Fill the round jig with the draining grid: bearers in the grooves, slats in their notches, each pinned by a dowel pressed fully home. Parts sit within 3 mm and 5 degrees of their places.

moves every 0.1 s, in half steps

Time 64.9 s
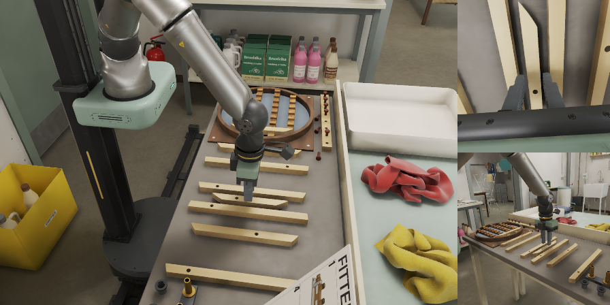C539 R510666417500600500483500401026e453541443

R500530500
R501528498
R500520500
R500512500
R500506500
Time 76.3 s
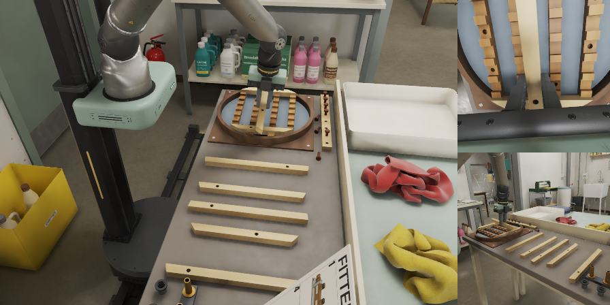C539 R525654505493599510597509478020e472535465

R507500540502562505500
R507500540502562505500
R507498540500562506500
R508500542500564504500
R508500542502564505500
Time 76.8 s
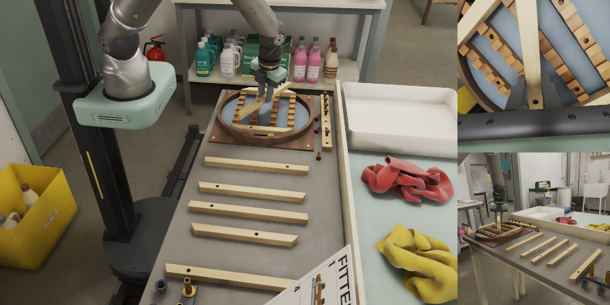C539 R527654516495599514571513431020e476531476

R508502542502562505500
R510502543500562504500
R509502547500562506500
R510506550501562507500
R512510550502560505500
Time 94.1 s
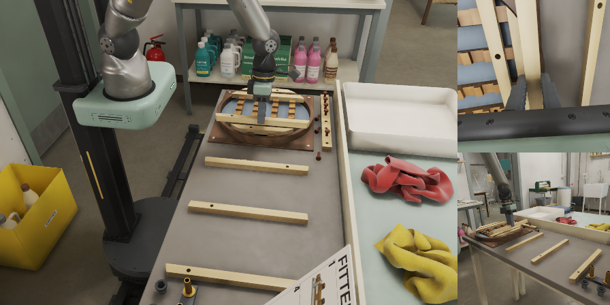C539 R522654487497599485483485403020e472522493

R517516600
R514526580498498499500
R508532544
R502530516500500500500e524520504
R502518501
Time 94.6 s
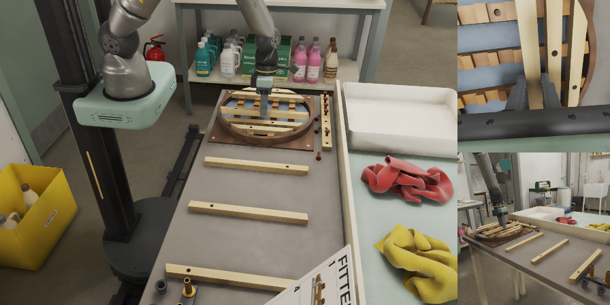C539 R525661505497598483483483403020e481527503

hold
hold
R500504500
R502510501
R504508502
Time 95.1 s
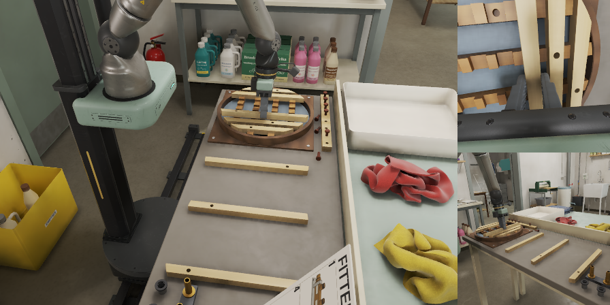C539 R526663505497598483483483403020e482528502

R501506503501500498500
R499506502508500497500
R500506500516500498500
R501508498522500498500
R499508497523500497500
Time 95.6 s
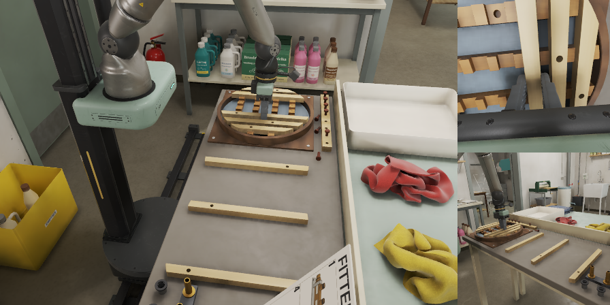C539 R526665505499600494483493402020e482529495

R499504497514500497500
hold
hold
R500500500500500500500
hold
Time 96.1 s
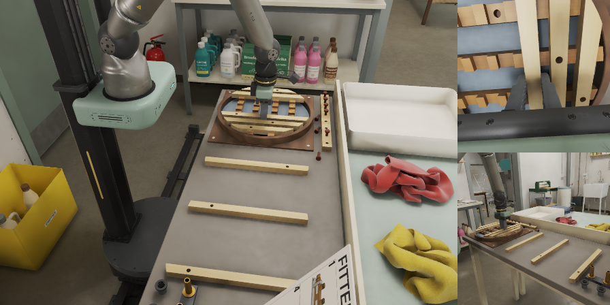C539 R526665504500600500483500401020e481530490

hold
hold
R500500500500500500510
R500500500500500500506
hold
R501486498
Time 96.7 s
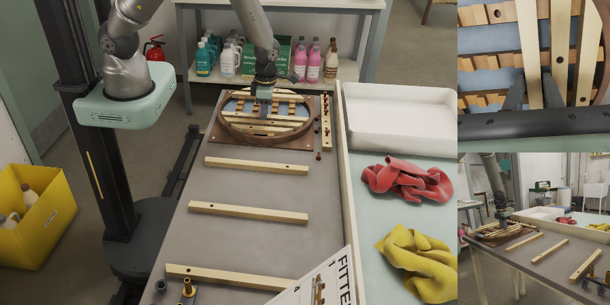C539 R526665504500600500483500401026e481530490

R499468497
R494454474500506500500
R490448442500514500500
R484460413500532500500
R480480396500550500500
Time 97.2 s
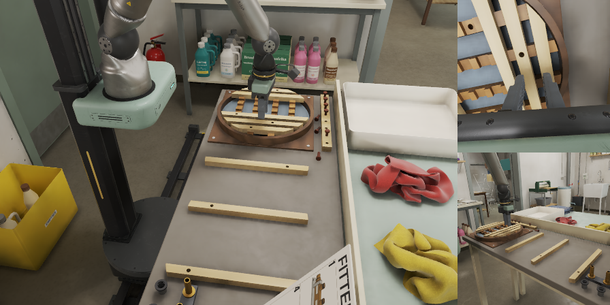C539 R523654490500600500465500406026e470523486

R479492389500560500500
R480496392500564500500
R481500399500566500500
R481502405500566500500
R482500408500566500500e489506469
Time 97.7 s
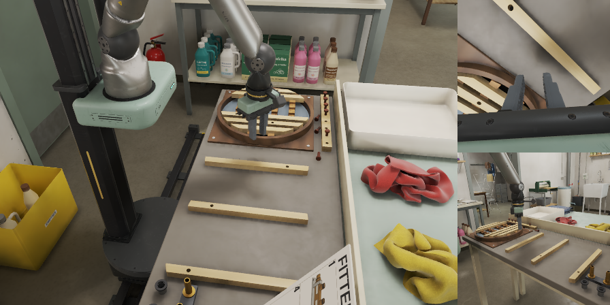C539 R518653464500600500420500440026e465522478

R483500411500564500500
R484500413500564500500
R485500416500564500500
R483500415498564499500
R483500415497564501500
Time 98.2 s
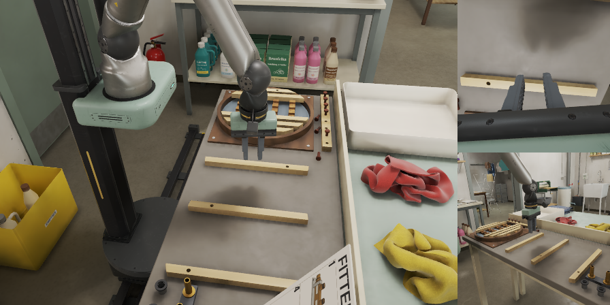C539 R512653437500600500400501505026e464525471

R484500418499566502500
R484500418500566500500
R484500418500564500500
R485500416500564500500
R484502413500564500500e503526467
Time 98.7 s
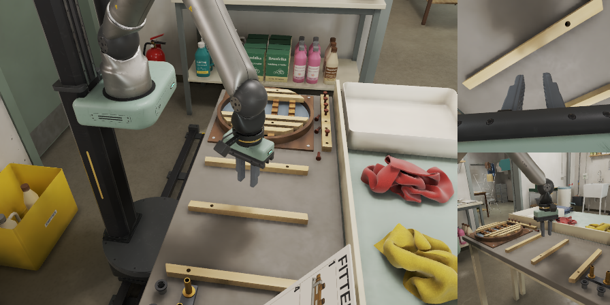C539 R508653413500600500423500564026e466531464

R482500412498564499500
R481500410498564499500
R484500409500564500500
R481502401500566500500
R480502396498564499500
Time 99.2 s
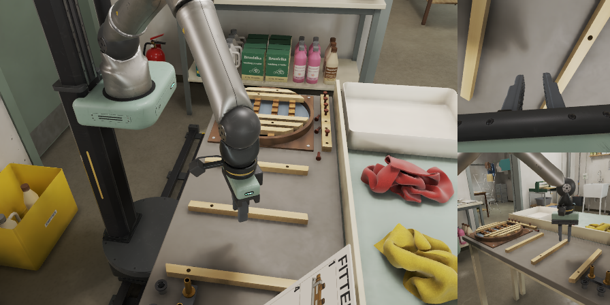C539 R503653390500600500470500595026e469541454

R480508392498562499500
R479514389500558500500
R481528405500542500500
R486542429498522499500
R494542458498508499500
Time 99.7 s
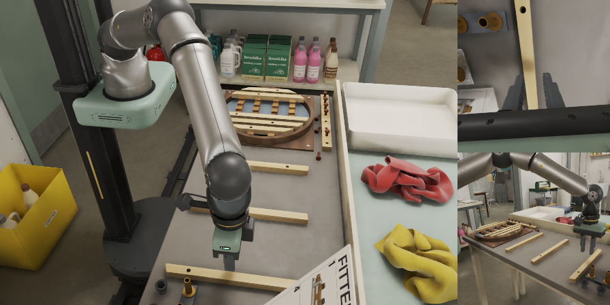C539 R498661362500600500516500599026e469562440

R496536483
R499520497
R502508501
R502502501500500500500
hold
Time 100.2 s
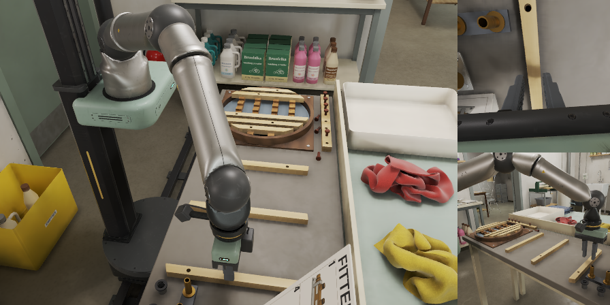C539 R498664361500600500516500599026e469566437

hold
R500508500
R500520500
R500528500
R500528500
R499524502
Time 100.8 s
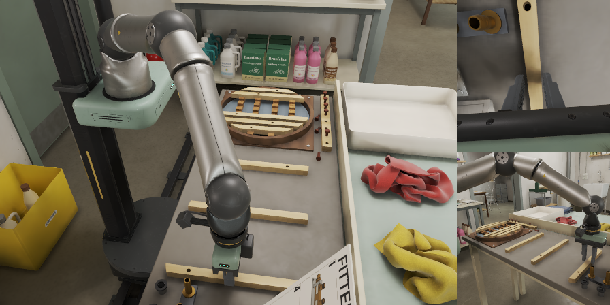C539 R498670361500600500516500599026e470569436

R500514500
R500506500
R500504500500500500474
hold
hold
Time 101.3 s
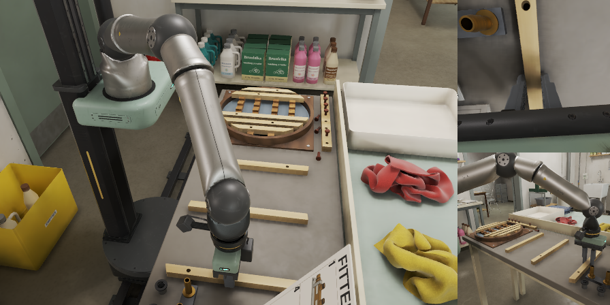C539 R498672361500600500516500599020e470571436

hold
R500498500
R500484500
R500466500
R503442514e493452517
R508424534
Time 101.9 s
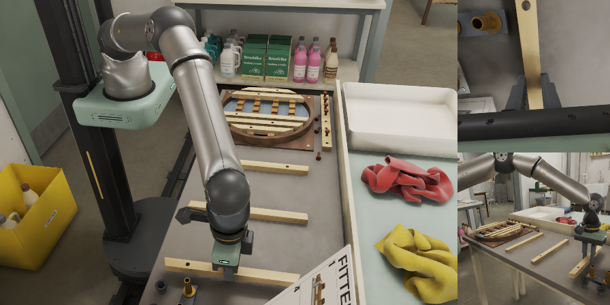C539 R498665362500600500516500599020e469565438

R512434564500486500500
R517460594499466497500
R521480611500452496500
R521488615500446496500
R522496613500444496500
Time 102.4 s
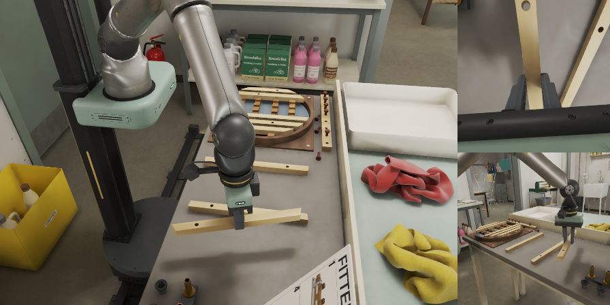C539 R502654385503600499488501599020e468542453

R524498614502440496500
R523500611502436496500e479456535
R520500608500436496500e477460529
R519498605500436496500
R520498604500436494500
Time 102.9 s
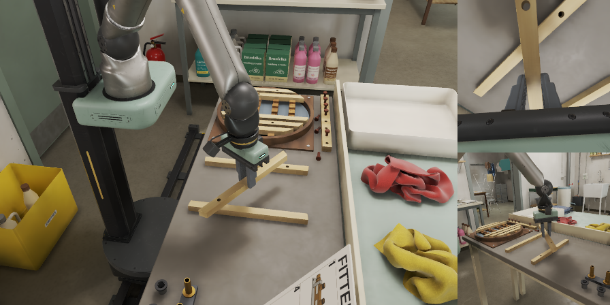C539 R509654419507600502429504570020e464529464

R520500602500436494500
R519500599500436496500
R519500599500436496500
R518500598500436494500
R518498598500438494500
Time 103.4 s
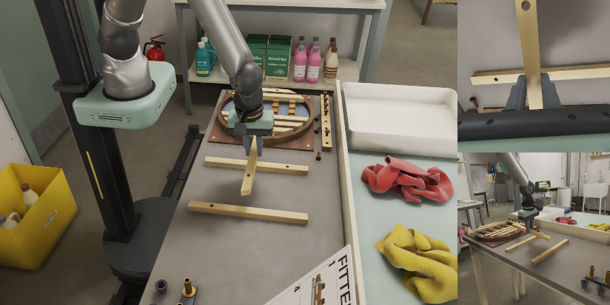C539 R515654447510599507401509514020e461524470

R518498598500436496500
R519500599500436496500e502496512
R519500601500436496500
R516500602500436496500
R519500605500436494500
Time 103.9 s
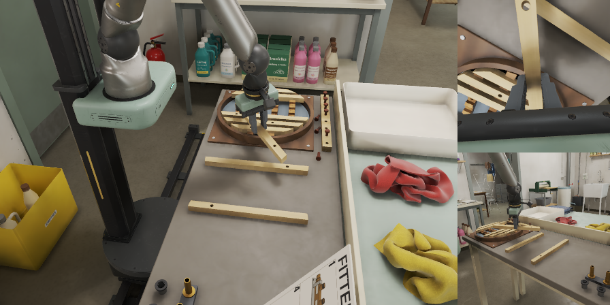C539 R520654475509599512412513454020e463522475

R520500608500436494500
R519500610500438496500
R520500612500440496500
R520500614500440496500
R520502614500444496500
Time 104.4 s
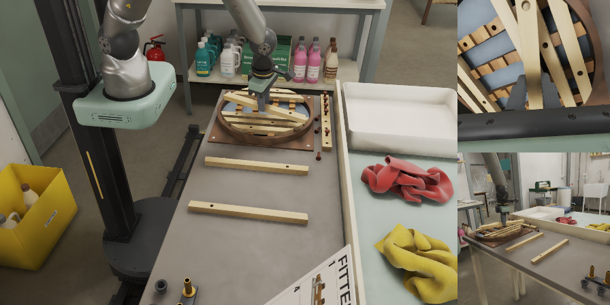C539 R525654503506599516450516415020e470524483

R520506612500450496500e540518530
R518516598502464496500
R514526580501482498500
R508532549501492498500
R504530517
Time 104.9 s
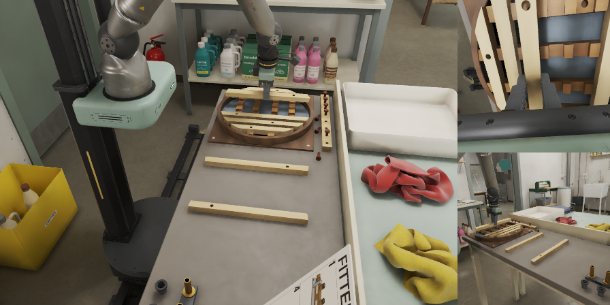C539 R530660530503599517483517403020e482530492

R500518500
R498506499
hold
hold
R500504500
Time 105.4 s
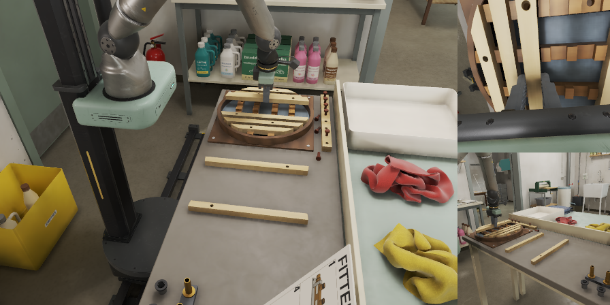C539 R530662531503598517483517403020e483531493

R497508501
R498508499
R497506497
R499506497490500502500
R500506500483500504500
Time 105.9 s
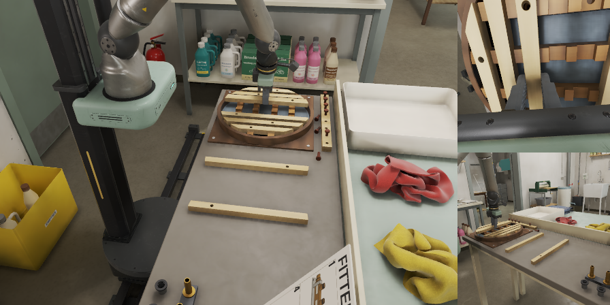C539 R529664530502599515483515403020e484531495

R501506503479500504500
R500506500477500503500
R502504501
R499502502496500500500
R500500500
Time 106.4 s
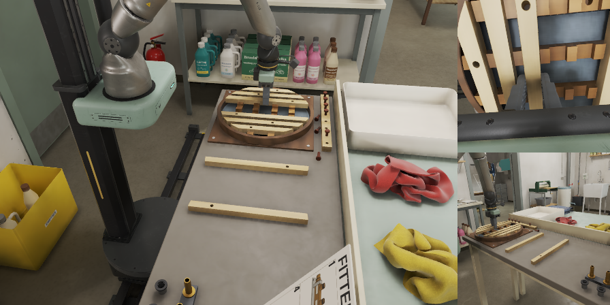C539 R530666530500600500483500401020e486531507

hold
R500500500500500500510
R500500500500500500506
R500498500
R500482500
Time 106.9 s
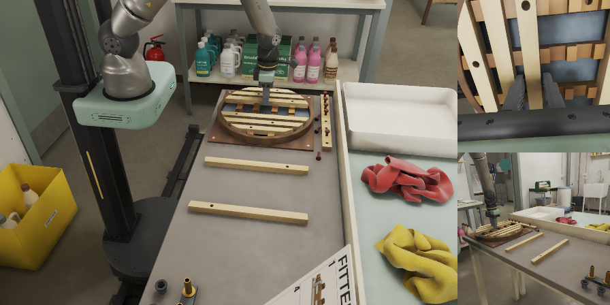C539 R529665530500600500483500401026e486531507

R498466495
R494458467
R490460435
R486472408
R481486395
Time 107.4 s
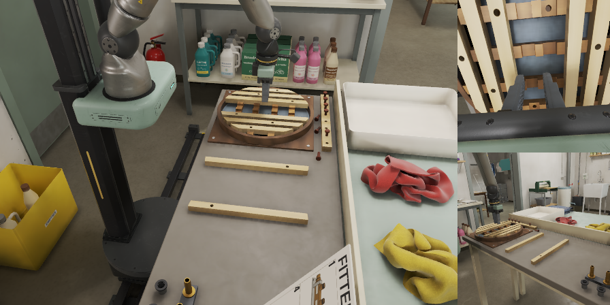C539 R527656517500600500483500401026e477524499

R481496390
R482498388
R483500389e473500439
R482500388e473502439
R482500388e474504444
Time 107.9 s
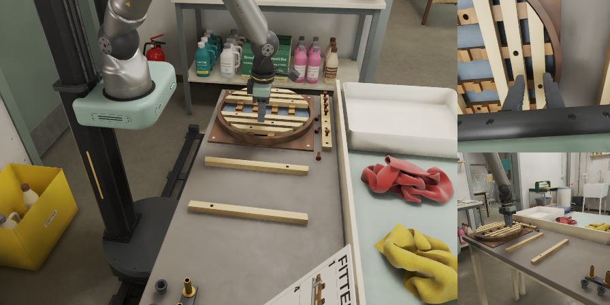C539 R522655486500600500483500401026e469523482

R482502388e475508446
R483508389e477512445
R484514394e484516446
R486524410e492522451
R489534433e502526460
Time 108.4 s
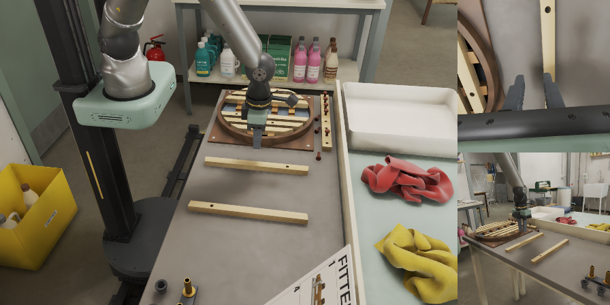C539 R517657459500600500483500401026e464527467

R494534463e510524476
R498528488e514516488
R500516500
R500506500
hold
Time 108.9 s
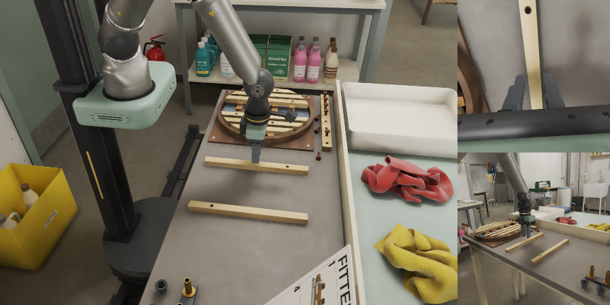C539 R516664452500600500483500401026e466531463

hold
hold
R500510500
R498522499
R500530500
R500530500
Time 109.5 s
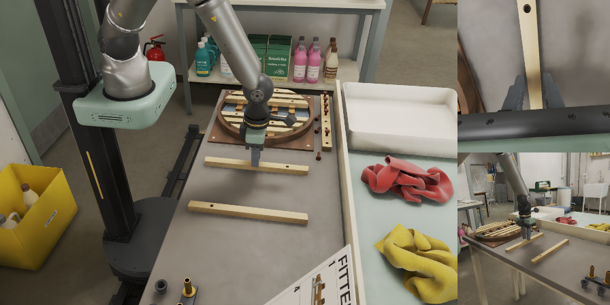C539 R516668452500600500483500401026e468534462

R500522500
R500512500
R500506500
R500502500498500499474
hold
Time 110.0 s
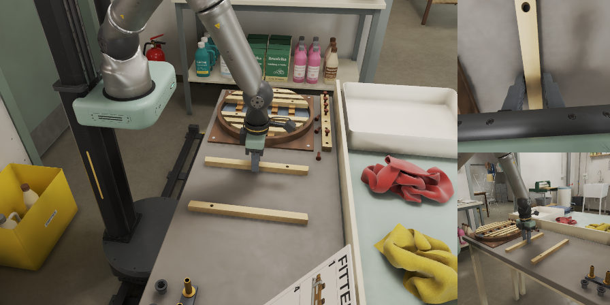C539 R516672452500600500483500401021e471536462

hold
hold
R500498500
R500482500
R499462502
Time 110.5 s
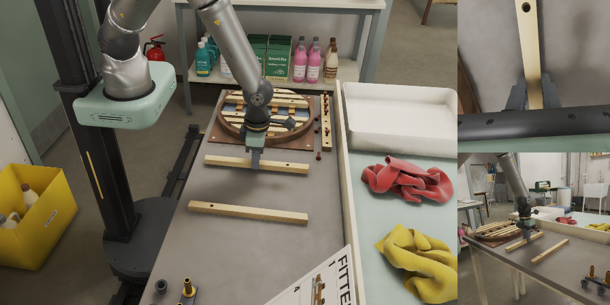C539 R516671452500600499483499401020e470535462

R502438516
R506426537
R511440567497500503500
R516462596492500503500
R520482608490500502500e521478574
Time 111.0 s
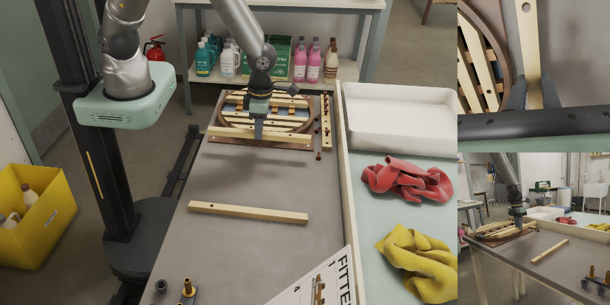C539 R519655470499600495483495402020e466524476

R519492610491500501500
R519498610491500501500
R518500612488500502500
R519504610490500502500
R519508605490500502500
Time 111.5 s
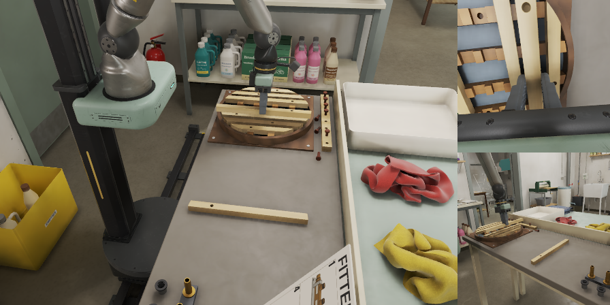C539 R525655500497599486483485403020e474522497

R516518591493500501500
R511528572
R507532540500500500500
R501528513e521518507
R500516500e512510498
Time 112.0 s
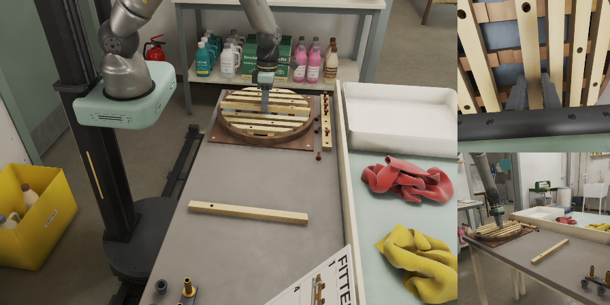C539 R527662513497598483483483403020e482528507

Re503504497
R500500500
hold
R500500500
R500504500
R500510500
R502510501
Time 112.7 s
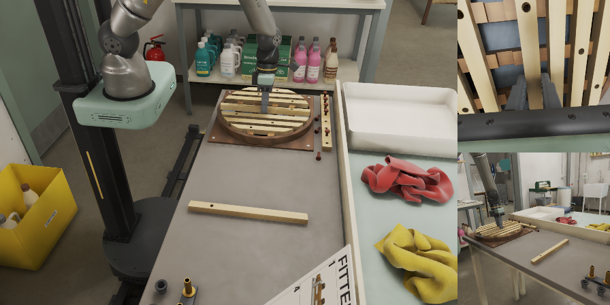C539 R527663513497599483483483403020e483529507

R501506503501500498500
R501504503508500497500
R499504502517500496500
R500508500521500496500
R499508497521500496500
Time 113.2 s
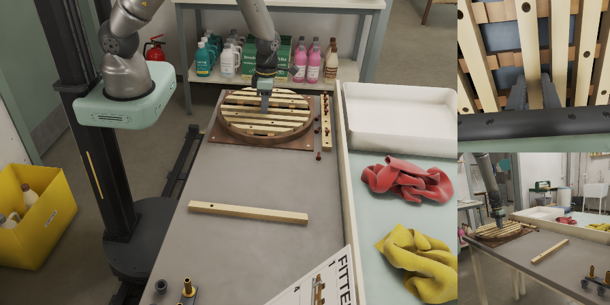C539 R527665513500600493483493402020e483529501

R501504498514500497500
R501502498
R500502500500500500500
hold
R500502500500500500510
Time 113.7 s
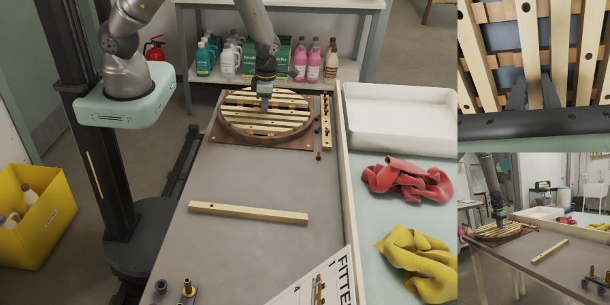C539 R527666513500600500482500402020e483530496

R500502500500500500505
R500498500
R501482498
R499464493
R492454466
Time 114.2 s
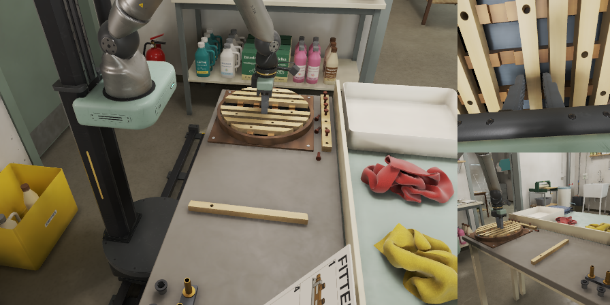C539 R527662513501600500482500402025e480527495

R488452436
R484466409
R484484394
R482494386e467500439
R481498384e467504439
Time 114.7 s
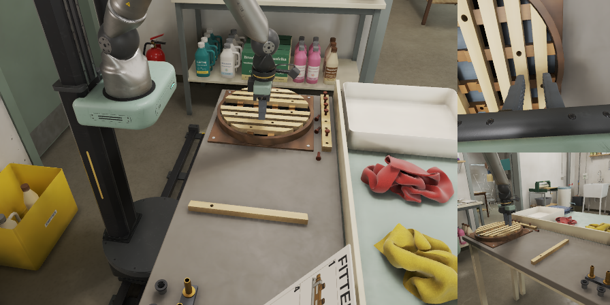C539 R523654491500600500483500402025e468523482

R480500386e469506444
R480500386e471508445
R480500386
R480502386
R480502386
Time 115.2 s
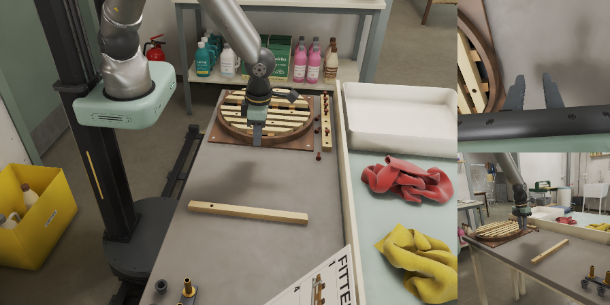C539 R517654455500600500483500402025e460526466

R480500386
R480500388
R480502388
R482508386e477534445
R483516391e480540444
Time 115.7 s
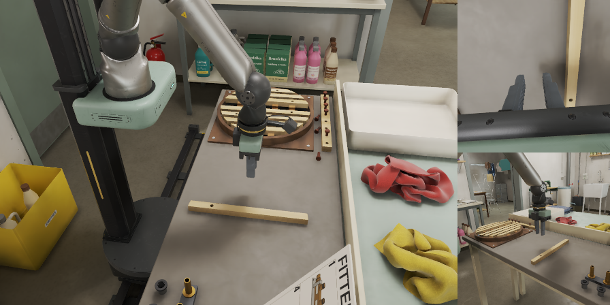C539 R512654426500600500483500402025e453533451

R484528409e490542452
R486538434e499540461
R496538464e506532474
R499532487e507520488
R501518498
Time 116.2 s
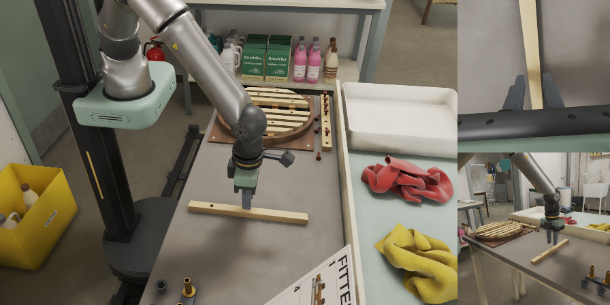C539 R508664408500600500483500402025e453543442

hold
hold
hold
hold
R499510502
R499522502
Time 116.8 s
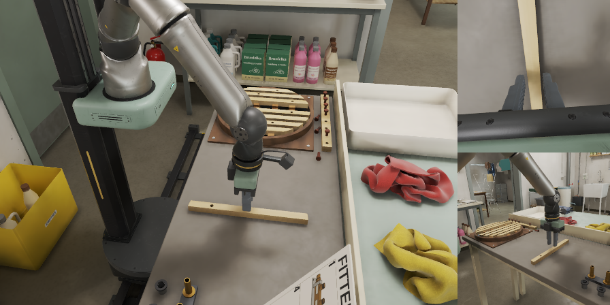C539 R508665408500600500482500402025e453543442

R500530500
R500530500
R500520500
R500512500
R500506500
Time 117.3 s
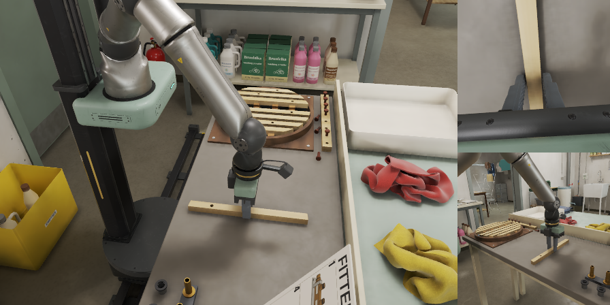C539 R508671408500600500483500402025e455547440

R500504500500500500475
hold
hold
hold
R500496500
R500482500
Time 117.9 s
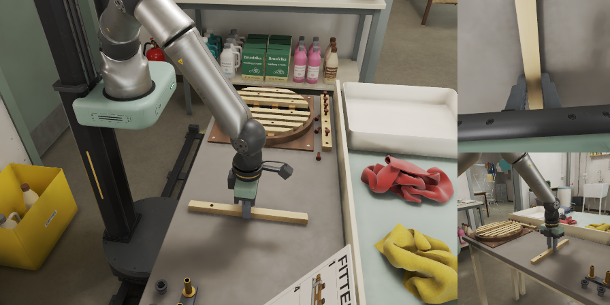C539 R508672408500600500483500402020e455547440

R501462503
R502440516
R507426535
R512440570502500501500
R518462598504500502500
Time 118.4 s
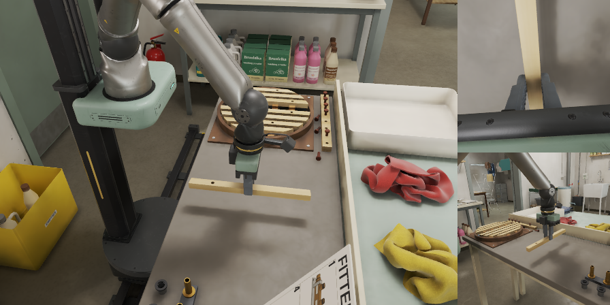C539 R510657417501600500482500402020e453536448

R519482610504500500500e506466542
R520492614505500498500
R518498614507500499500
R521498615506498500500
R520500614506498500500
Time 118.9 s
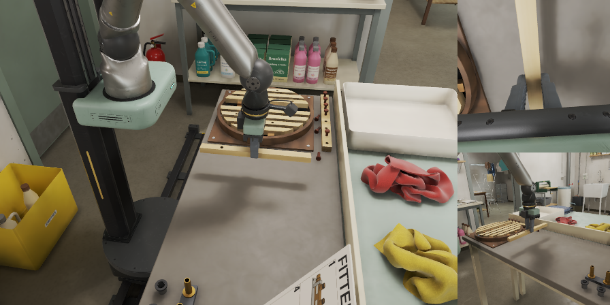C539 R516654448501600505483505402020e457528460

R520500614507500499500
R520498614507502499500
R520498614507500499500e523492533
R520500614507500499500e524496530
R518500612507500499500
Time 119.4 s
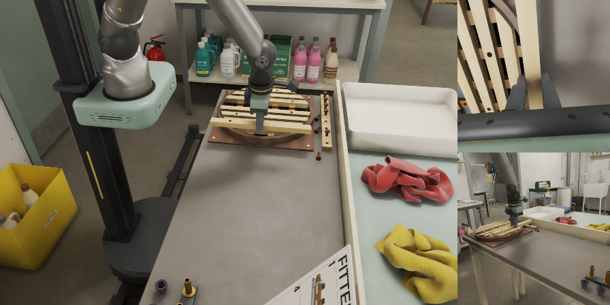C539 R521654477502599510483510402020e464525471

R520500614507500499500
R520500614
R520504612504500500500
R520508608506498500500
R515518593504500500500
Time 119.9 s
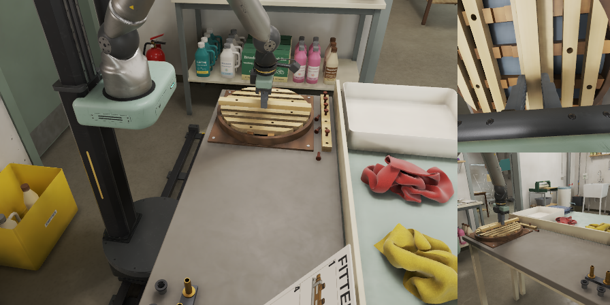C539 R527655512502599516483516403020e473526484

R511528572503500499500
R506530542
R504528512
R500516500
hold
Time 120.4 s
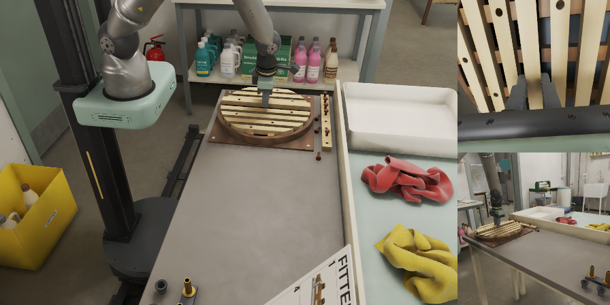C539 R528662522503599517483517403020e481530489

R500500500
hold
hold
hold
R500498500499500497500
R500496500500500496500
